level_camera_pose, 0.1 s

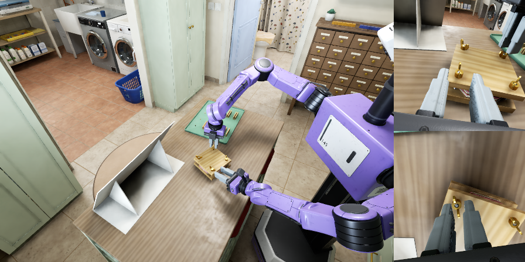R 82 779 757, 0 100 0, 94 0 -33, 16. L 101 786 588, -68 26 69, 71 0 70, 31. Base. Camera 868, 0 67 74, 100 1 0
R521695439500600500594500467016 L525697397432526569571500570031 B500500500

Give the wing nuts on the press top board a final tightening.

R520697440500600500595500469016 L523698400431526568570500571025
